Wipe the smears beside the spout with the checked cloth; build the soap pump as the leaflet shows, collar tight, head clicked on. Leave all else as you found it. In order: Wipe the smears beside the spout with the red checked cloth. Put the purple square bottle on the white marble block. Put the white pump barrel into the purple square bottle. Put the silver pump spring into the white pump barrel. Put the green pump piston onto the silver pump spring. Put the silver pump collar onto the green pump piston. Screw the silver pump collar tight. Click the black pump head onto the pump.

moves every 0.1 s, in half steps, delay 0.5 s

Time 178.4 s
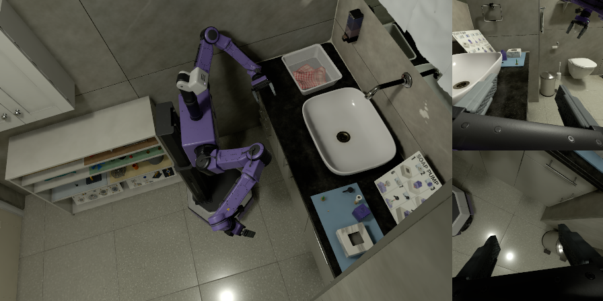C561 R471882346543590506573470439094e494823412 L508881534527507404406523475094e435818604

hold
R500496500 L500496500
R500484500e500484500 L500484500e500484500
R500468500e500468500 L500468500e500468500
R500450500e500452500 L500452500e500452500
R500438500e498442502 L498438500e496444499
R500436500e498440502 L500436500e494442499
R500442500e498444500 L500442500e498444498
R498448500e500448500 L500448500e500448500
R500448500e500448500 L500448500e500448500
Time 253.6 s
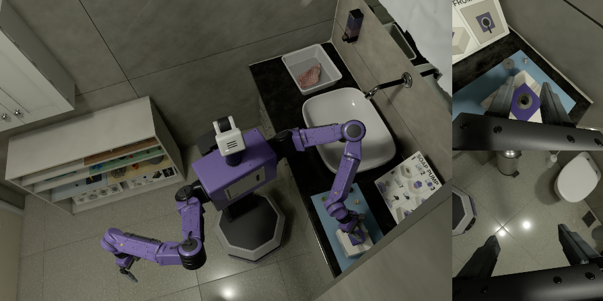C561 R360853300522590462470470410094e429794304 L604892335558567454438500421042e594810426

L543500474496546499496e498490500
L543502476496546499500e497472478
L543506476496546499500e496462456
L545512476498546498500
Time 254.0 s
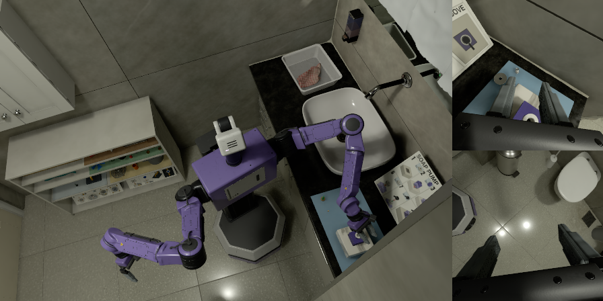C561 R360853300522590462470470410094e429794304 L612891330545566440420499440039e594812435

L543522476498546498496
L543538478498546498500e498496409
L539556479496544501500e501526403
L534578481496538501500e504558411
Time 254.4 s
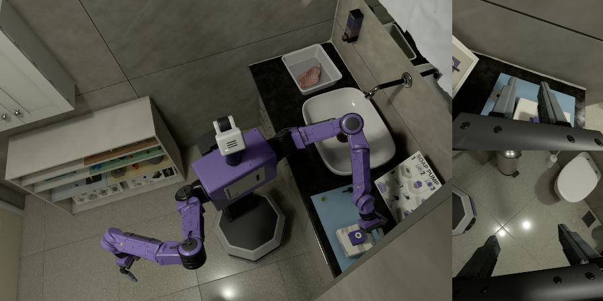C561 R360852300522590462470469410094e429794304 L619891326528564428407499463035e594811436

L524596485496530501500e504582423
L515598492498520500500e503588447
L508584497e499572464
L502552500
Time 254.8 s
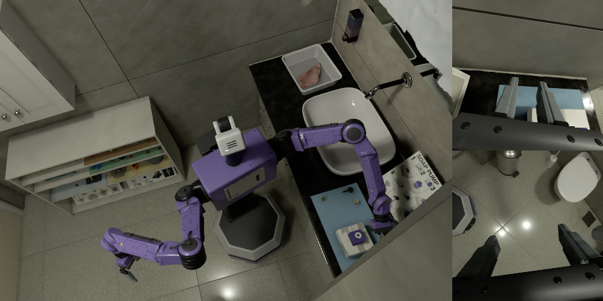C561 R360853300522590462470470410094e429794304 L627897321506563422400500493031e593808419

L500526500
hold
hold
hold
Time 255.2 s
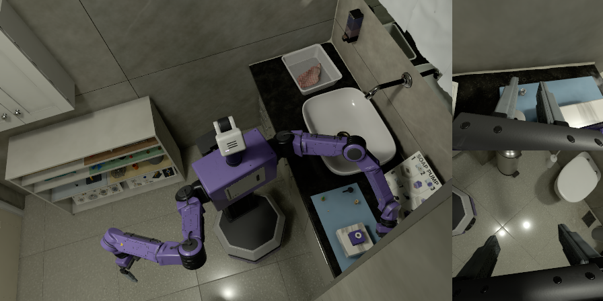C561 R360853300522590462470470410094e429794304 L631913319494562422400499508031e593821408

L499516480
L499530464
L497538464
L499532478
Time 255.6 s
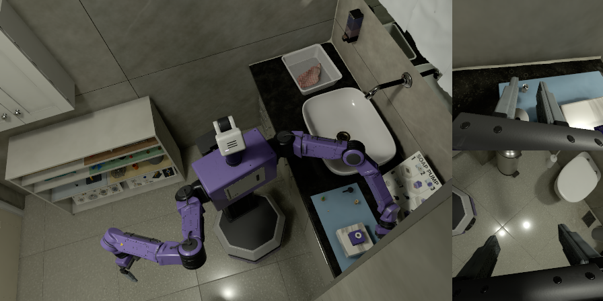C561 R360853300522590462470470410094e429794304 L631916319494562422400500507031e593824407

L499522494
L500514500
hold
L500504500
hold
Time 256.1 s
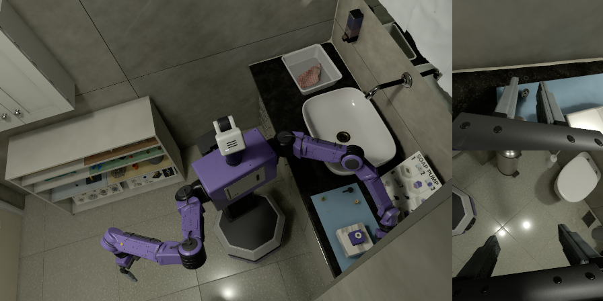C561 R360853300522590462470470410094e429794304 L631920315494562422400499508031e592828402

hold
L500500500500500498477
hold
hold
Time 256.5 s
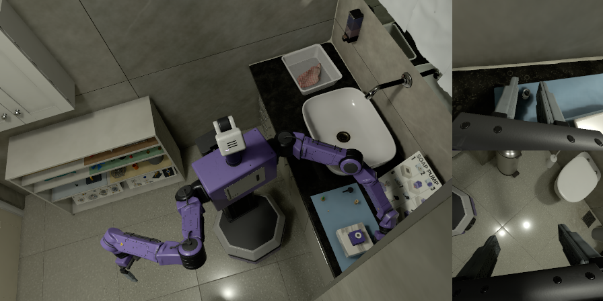C561 R360853300522590462470469410094e429794304 L631923314494562422400499507031e591831400

hold
hold
L500500500500500500497
hold
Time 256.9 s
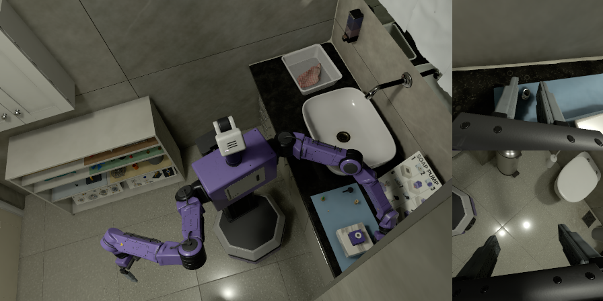C561 R360853300522590462470470410094e429794304 L631923314494562422400500507010e591831400

hold
L500478500
L498452500
L498416502500498500500
L493394505500494502500
L487380510500486500500
L478378515500476500500
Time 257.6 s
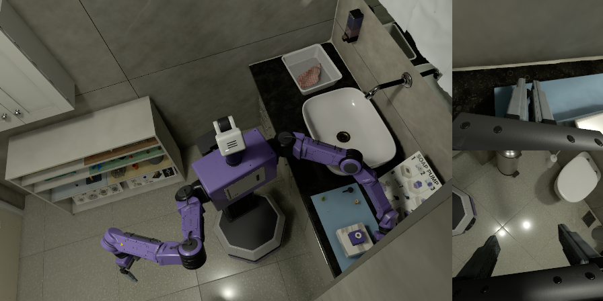C561 R360853300522590462470470410094e429794304 L631923314494562421400500507011e591831400

L469392522500466500500
L462412529500460502500
L456438532500456502500
L452458531500456502500e511544624
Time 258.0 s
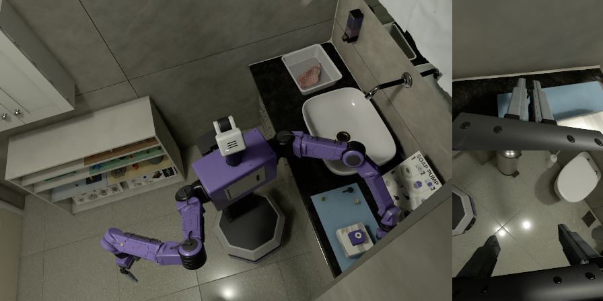C561 R360853300522590462470470410094e429794304 L630909314496562421400500505011e592821404

L452474533502456502500e509570610
L454480534500456500500e504570576
L458488534500454500500e501552552
L458492536500452498500
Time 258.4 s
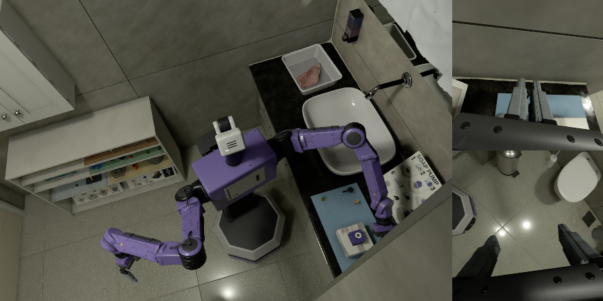C561 R360853300522590462470470410094e429794304 L626892318512561422401500485011e593806418

L458496536500452498500
L456498536500452498500
L456500536500454500500
L454502536500454500500
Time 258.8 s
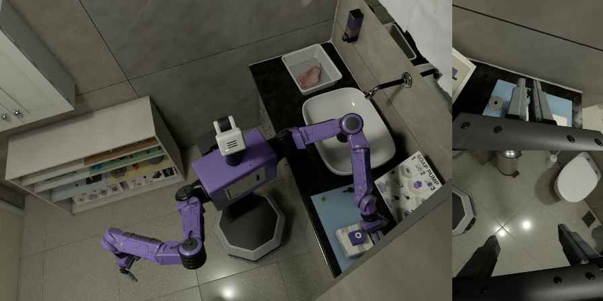C561 R360852300522590462470469410094e429794304 L617888324531562428408499460011e594815437

L456514534500456500500
L460522532502462500500
L473520522502474500500
hold
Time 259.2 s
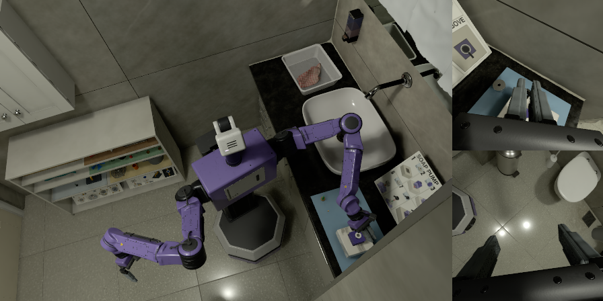C561 R360853300522590462470470410094e429794304 L609886331552562441425500434011e595818439

hold
hold
hold
L500502500
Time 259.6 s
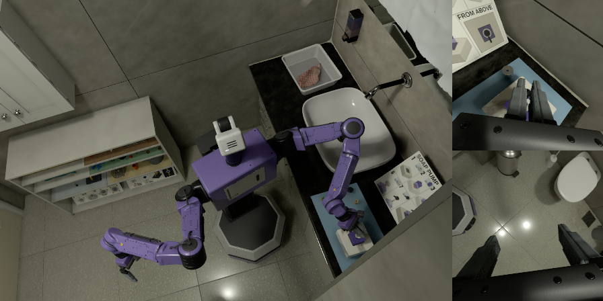C561 R360853300522590462470470410094e429794304 L603888336563562453441499420011e595816432

L500508498
L500518498
L502522498
L500520500
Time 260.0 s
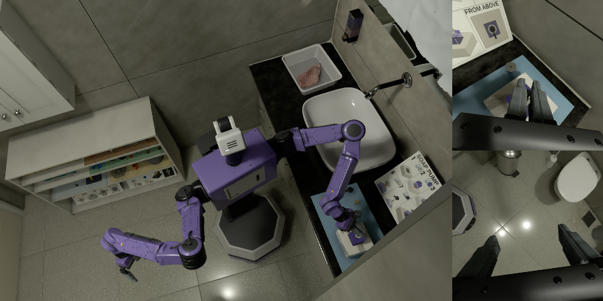C561 R360853300522590462470469410094e429794304 L602889337565562456444500417011e595816429

L500516500
L500512500
L500512500
L500510500
L500510500
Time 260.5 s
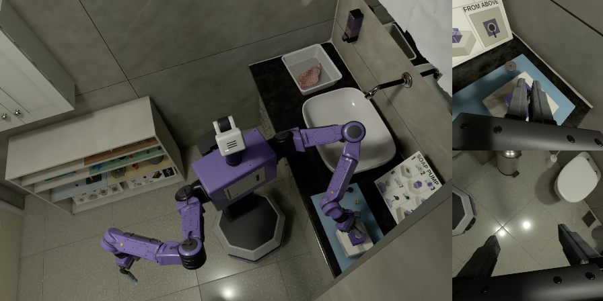C561 R360853300522590462470470410094e429794304 L602892336565562456444500417011e595816428

L500508500
L500506500
hold
hold
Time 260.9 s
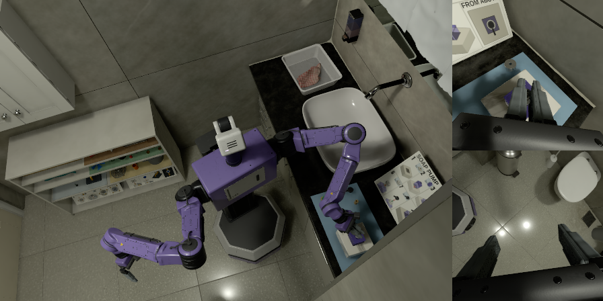C561 R360853300522590462470470410094e429794304 L602894336565562456444500417011e595816426

hold
L500500500500500500519
hold
hold
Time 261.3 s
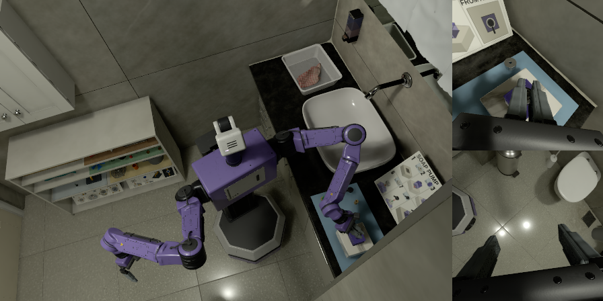C561 R360853300522590462470470410094e429794304 L602896336565562456444500417011e595816425

hold
hold
hold
L498480502500498500500
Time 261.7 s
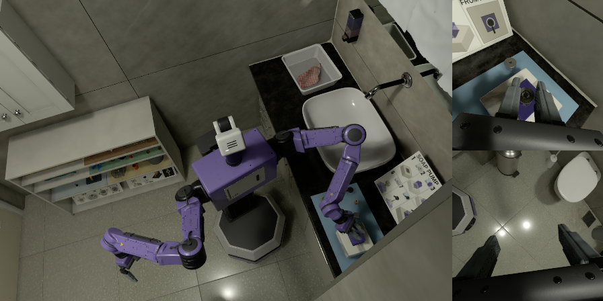C561 R360853300522590462470470410094e429794304 L602896336565562456444500417030e595816425

L495464509500494500500
L486464530500482500500e500496516
L475482552500468502500e500502500
L467502569500458502500
L462518574500452502500
L460526576500450502500
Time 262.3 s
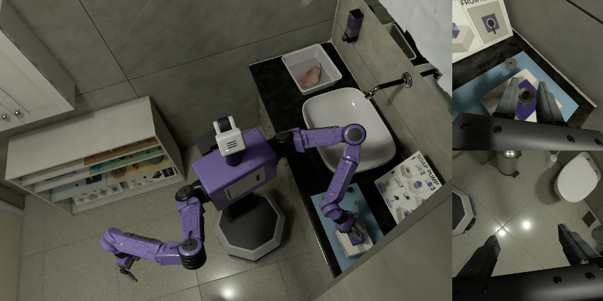C561 R360853300522590462470470410094e429794304 L602894336565562456444500417030e595816425

L460528576500450502500
L460528578500450502500e498506454
L458528578500450502500
L458528578500450502500
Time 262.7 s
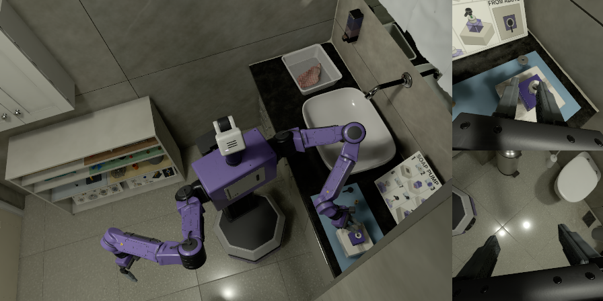C561 R360853300522590462470470410094e429794304 L598891345571563468460499409030e595816427

L456528579502450502500
L456528579503450504500
L456528579503450504500e490494455
L456528579500450502500e491500461
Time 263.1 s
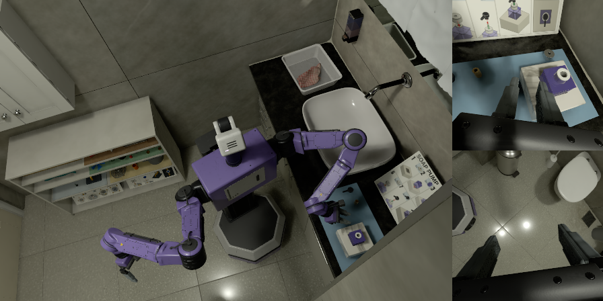C561 R360853300522590462470470410094e429794304 L591896358576564489487498401030e595816419

L454528577500450502500
L454528577500450502500
L454528575501452504500
L457536570501454504500e496518482
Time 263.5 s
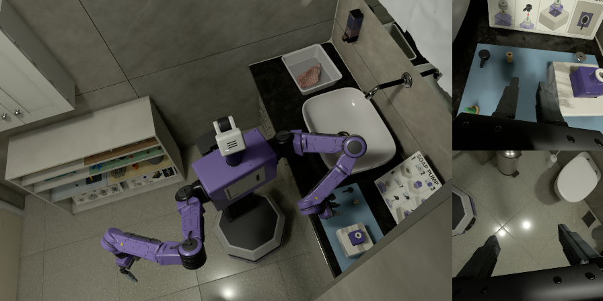C561 R360853300522590462470470410094e429794304 L583901373574565514519499402030e593815409

L462542562501460504500e501526490
L475534542502474502500e501526492
Le499516494
L495506507500496500500
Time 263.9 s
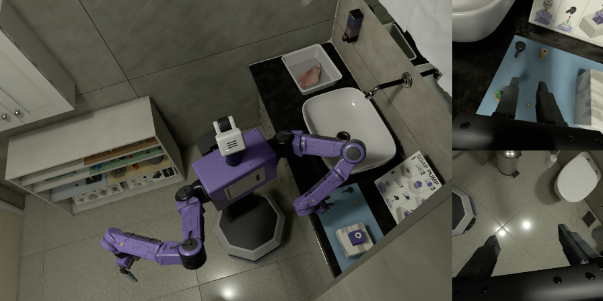C561 R360853300522590462470470410094e429794304 L576905384568566531543499410030e592815404

hold
hold
L500500500
L509514505
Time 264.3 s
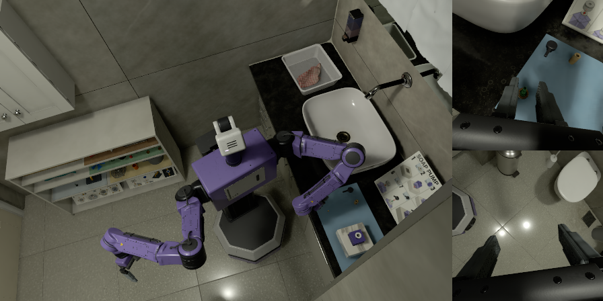C561 R360853300522590462470470410094e429794304 L571912394559567545561500420030e591819402

L522536511
L524550515
L518546512
L509532505
L502520500
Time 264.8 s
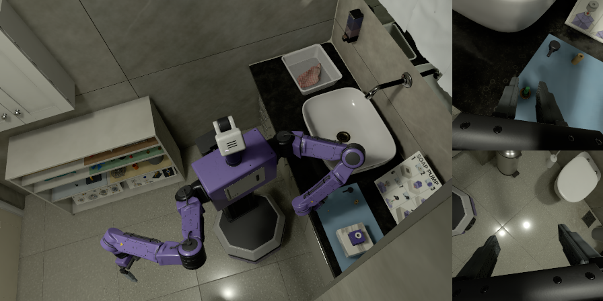C561 R360853300522590462470470410094e429794304 L570912394559567545561500421030e591820402

hold
L498506500
hold
L500502500
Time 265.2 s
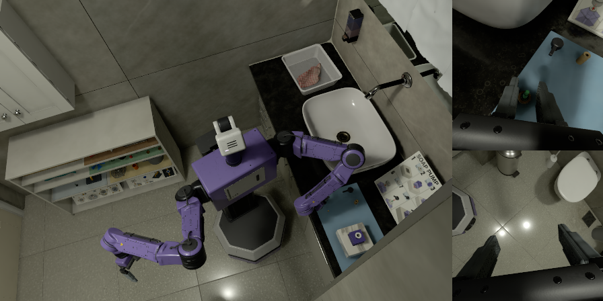C561 R360853300522590462470470410094e429794304 L573918396559567546561500421030e592823403

hold
L500500500500500500470
hold
hold
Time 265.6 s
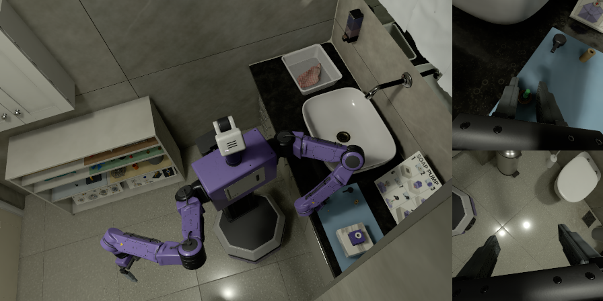C561 R360853300522590462470470410094e429794304 L574921396559567545561500421030e592825402

hold
hold
hold
L500482498e506492515
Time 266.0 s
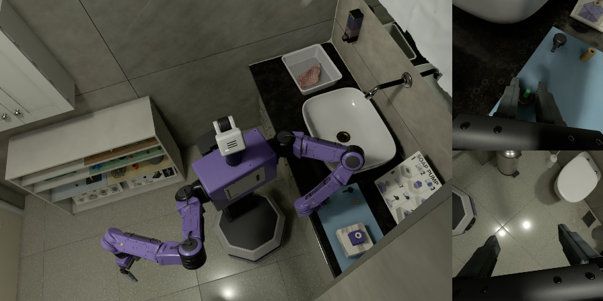C561 R360853300522590462470470410094e429794304 L574921396559567545561500421012e592825402

L503462494500502500500
L514444472500510500500
L529436448500522500500
L542436422500532500500e500462516
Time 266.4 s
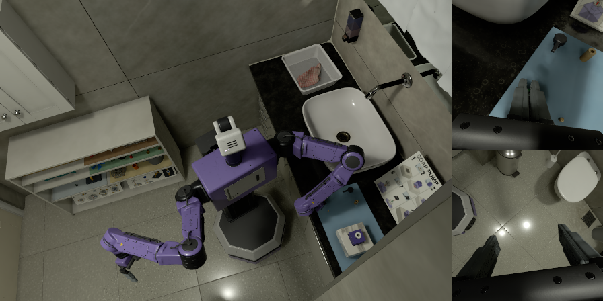C561 R360853300522590462470470410094e429794304 L574921396559567545561500421006e592825402

L550440406500540500500e500472518
L555444398500544498500e503480520
L556446394500546498500e503486520
L556446394500544498500e505492524
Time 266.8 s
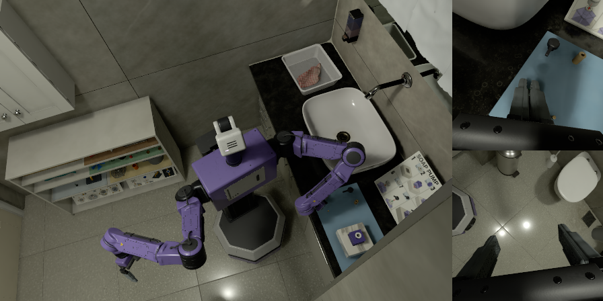C561 R360853300522590462470469410094e429794304 L576914392561567542557500418006e593820405

L556444392500544500500e503496522
L554444392500544500500e505498525
L554446392500546498500e505500524
L552446394498546498500e503500520
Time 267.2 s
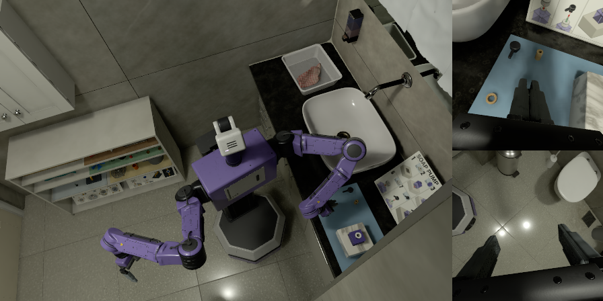C561 R360853300522590462470470410094e429794304 L583905378568567529538500408006e593817408

L551450396498544498500e502500516
L544464407498540500500e501504510
L538480422498534500500
L525494448498522500500
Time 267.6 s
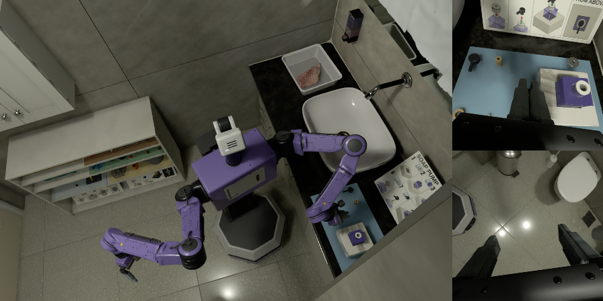C561 R360853300522590462470470410094e429794304 L593894357573567508511501401006e594815412

hold
hold
L498502500500502500500
hold
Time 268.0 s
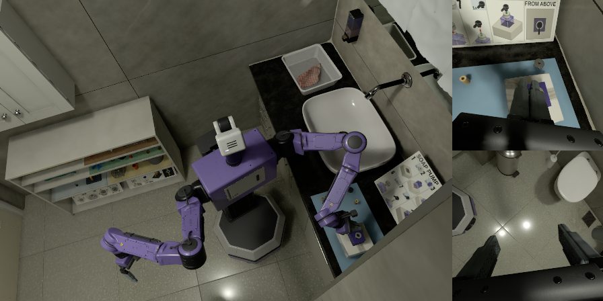C561 R360853300522590462470470410094e429794304 L600888342574567493490501401006e594815414

L500500500
hold
L502506500
L500516498
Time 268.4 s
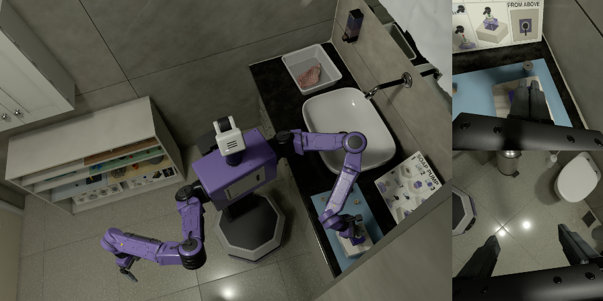C561 R360853300522590462470470410094e429794304 L603887337573567487482500402006e594816414

L500522498
L500520498
L500516500
L500514500
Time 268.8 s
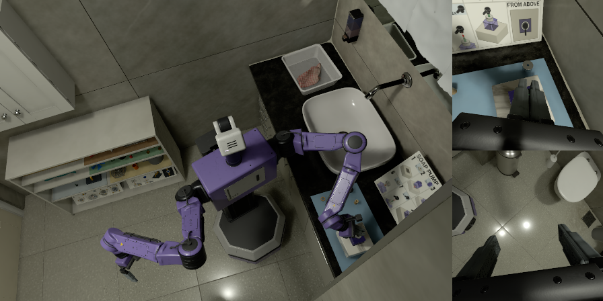C561 R360853300522590462470470410094e429794304 L603888337573567487482500402006e594816414

L500514502
L500518500
L500518500
L500514500
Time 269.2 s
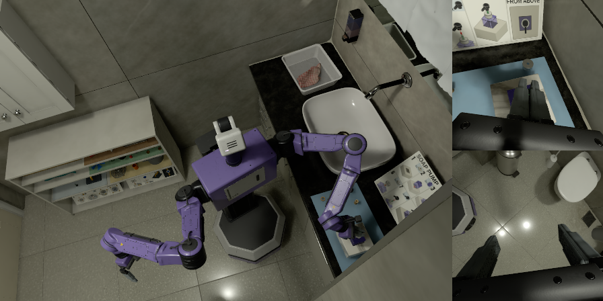C561 R360853300522590462470470410094e429794304 L603891337573567487482500402006e594817412

L500508500
hold
hold
hold
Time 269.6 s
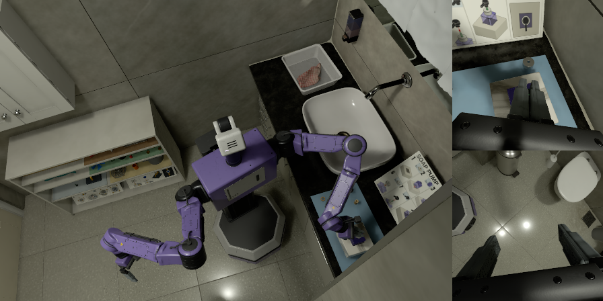C561 R360853300522590462470470410094e429794304 L603894337573567487482500402006e594817411

L500500500500500500524
hold
hold
hold
hold
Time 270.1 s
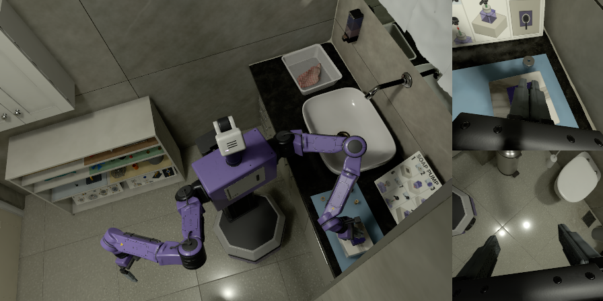C561 R360853300522590462470470410094e429794304 L603895337573567487482500402006e594818411

hold
L500480500
L502462500500500502503e503492520
L512452498499498510500
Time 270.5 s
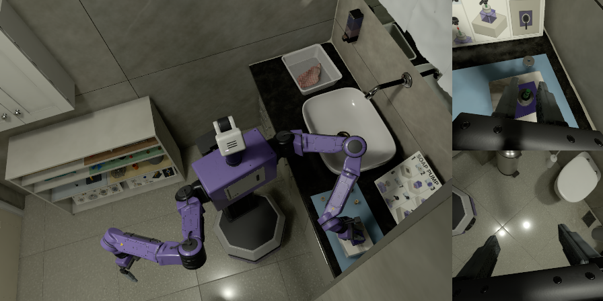C561 R360853300522590462470470410094e429794304 L603895337573567487482500402030e594818411

L524460497500496518505
L540494495502492530500
L551528491503490538504
L557554490504490544500
L559562488502490546503
L559564488502490546500
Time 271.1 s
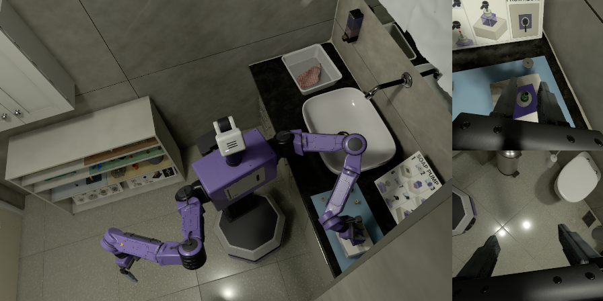C561 R360853300522590462470470410094e429794304 L603890337572568487482500402033e594817414

L557564488502490544504
L557562488502490544500
L557562488502490544504e495538464
L557562488502490546500e493546450
